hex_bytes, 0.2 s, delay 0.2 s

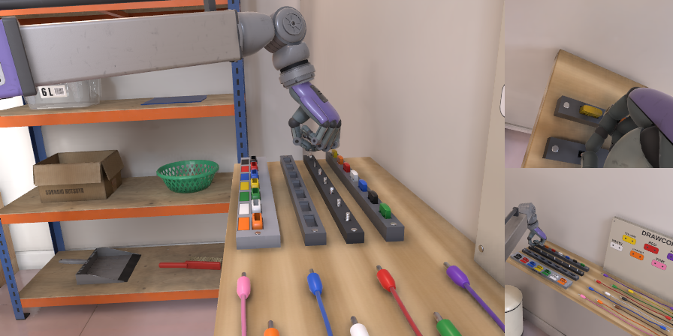R 99 187 730, -30 95 11, 88 31 -36, 0, tips 17 40 103, 20 53 102, 6 34 79, -8 30 71, -17 31 64. Base. Camera 212, -1 28 96, 100 5 0

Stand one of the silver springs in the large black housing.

74263A86784B77F6D8FFF800800800800800800800800800800800800800800800800800800
